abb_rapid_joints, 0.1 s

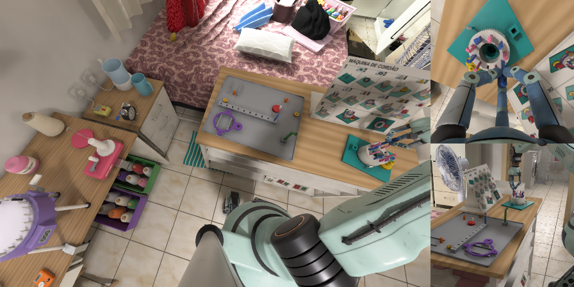R joints 44 51 59 6 66 -52, 454 -451 132, -1 2 -100, 100 9 -1, 3, tips 0 -9 146, 9 5 146, -8 5 147. Torso joints 280. Base. Camera 27 224 704, 35 10 -93, 26 -96 0
MoveAbsJ [44.3,51.2,59.1,6.4,65.5,-52.0], vmax, fine, tool0;
g_MoveTo 3.1;
Set_thumb [0.0,-9.1,145.8];
Set_index [8.8,4.8,146.4];
Set_middle [-8.3,4.6,146.8];
Set_torso [280.0];
Set_base [0.0,0.0,0.0];

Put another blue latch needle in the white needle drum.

MoveAbsJ [44.4,50.0,61.9,6.8,62.1,-52.5], vmax, fine, tool0;
g_MoveTo 0.0;
Set_thumb [0.0,-7.0,144.8];
Set_index [2.6,2.3,143.3];
Set_middle [-2.3,3.3,144.3];
Set_base [0.0,0.1,0.0];
